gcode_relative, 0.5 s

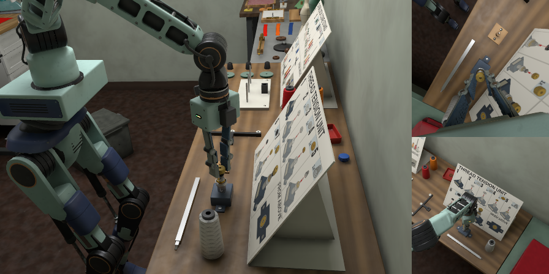R 543 -202 104, 0 0 -100, 60 80 0, 24. Base. Camera 723 -957 654, -23 83 -52, 97 21 -8

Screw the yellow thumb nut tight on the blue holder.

G91 G1 X-0.1 Y-0.3 Z0.4 A-0.1 B0.1 C0.0 S13.7
